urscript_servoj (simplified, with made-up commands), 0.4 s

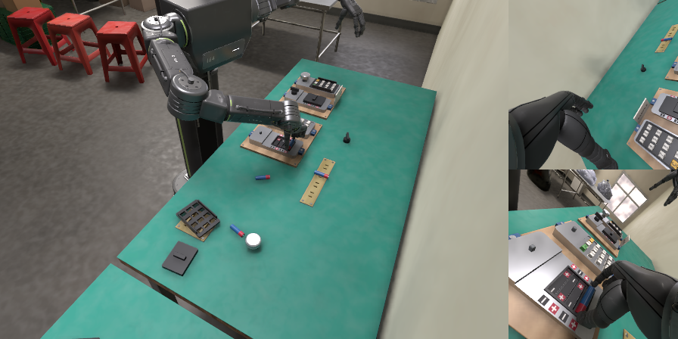R joints 84 25 -105 87 117 -50 -62, 466 6 42, 1 -3 -100, -33 94 -3, 30, tips 13 10 105, 12 69 105, 5 38 53, -9 36 47, -18 35 43. L joints -63 64 91 126 89 -81 10, 328 465 264, 0 0 -100, -100 0 0, 81, tips 13 10 103, 18 -89 104, 3 -90 105, -11 -90 102, -24 -88 86. Torso joints 694. Base. Camera 985 -664 763, -50 48 -72, 69 73 0
right: servoj([1.4613, 0.4292, -1.8362, 1.5145, 2.0477, -0.8774, -1.0747])
right: rq_move(159)
right: set_thumb([0.013, 0.010, 0.105])
right: set_index([0.012, 0.069, 0.105])
right: set_middle([0.005, 0.038, 0.053])
right: set_ring([-0.009, 0.036, 0.047])
right: set_little([-0.018, 0.035, 0.043])
left: servoj([-1.0986, 1.1093, 1.5912, 2.2058, 1.5531, -1.4166, 0.1758])
left: rq_move(0)
left: set_thumb([0.013, 0.010, 0.103])
left: set_index([0.018, -0.089, 0.104])
left: set_middle([0.003, -0.090, 0.105])
left: set_ring([-0.011, -0.090, 0.102])
left: set_little([-0.024, -0.088, 0.086])
set_torso([0.694])
set_base([0.000, 0.000, 0.0000])

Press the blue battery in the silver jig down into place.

right: servoj([1.5019, 0.4334, -1.8479, 1.5401, 2.0280, -0.8899, -1.0236])
right: rq_move(140)
right: set_thumb([0.013, 0.006, 0.105])
right: set_index([0.012, 0.073, 0.105])
right: set_middle([0.005, 0.037, 0.060])
right: set_ring([-0.009, 0.035, 0.051])
right: set_little([-0.018, 0.034, 0.047])
set_base([0.000, 0.000, 0.0003])
